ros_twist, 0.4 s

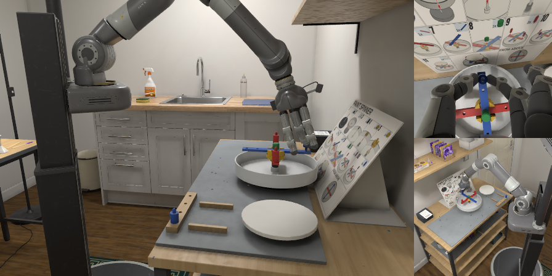R 666 -395 158, 28 -28 -92, -68 -74 2, 14, tips 0 -20 175, 30 94 176, 0 17 177, -30 95 176. Base. Camera 33 -1181 416, 34 91 -25, 93 -36 -2

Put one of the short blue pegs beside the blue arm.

twist: {linear: {x: 0.001, y: 0.000, z: -0.014}, angular: {x: 0.01, y: 0.01, z: 0.00}}
gripper: {position: 0.000}
thumb: {thumb_x: 0.000, thumb_y: 0.000, thumb_z: 0.000}
index: {index_x: 0.000, index_y: 0.000, index_z: 0.000}
middle: {middle_x: 0.000, middle_y: 0.000, middle_z: 0.000}
ring: {ring_x: 0.000, ring_y: 0.000, ring_z: 0.000}
cmd_vel: {linear: {x: 0.000, y: 0.000}, angular: {z: 0.000}}
